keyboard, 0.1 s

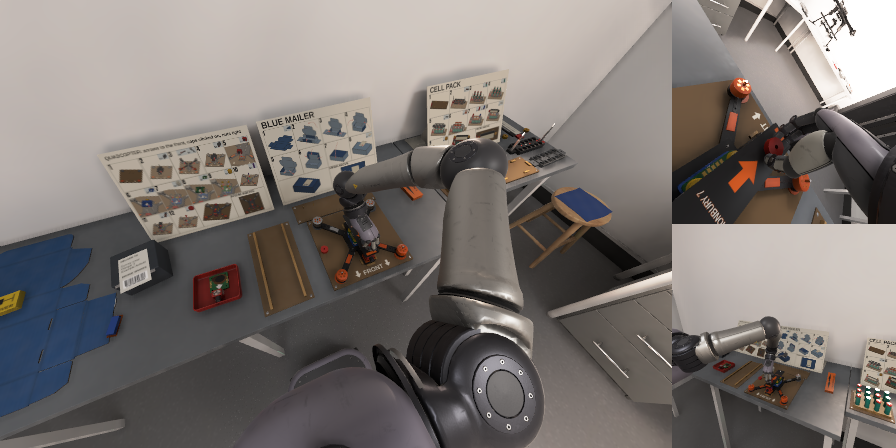R 94 592 343, 0 100 0, 58 0 -81, 18, tips 13 22 104, 20 54 105, 5 51 105, -9 36 47. Base. Head -22 55. Camera 665, 0 82 57, 100 0 0

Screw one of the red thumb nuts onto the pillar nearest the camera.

> q4 z3 thumb 1 -2 0 index 0 1 0 middle 0 1 0
